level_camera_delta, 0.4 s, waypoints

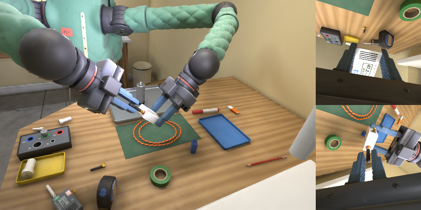R -49 260 375, 64 69 33, 26 -60 76, 13. L 16 331 421, -62 72 -32, 46 0 -89, 44. Camera 486, 4 56 83, 100 -7 0

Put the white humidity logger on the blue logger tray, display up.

R499499500458454478500 L500500500500500500490
